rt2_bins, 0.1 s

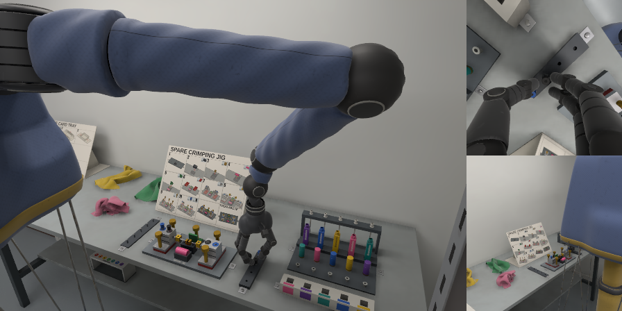R 486 -493 842, 1 -1 -100, -64 77 -1, 19, tips 0 -21 177, 15 20 178, -15 19 178. Base. Camera -276 -783 1543, 83 40 -38, 42 -91 -3

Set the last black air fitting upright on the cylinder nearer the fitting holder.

0 128 128 128 128 128 128 233 128 132 128 128 123 128 128 124 128 128 128 128
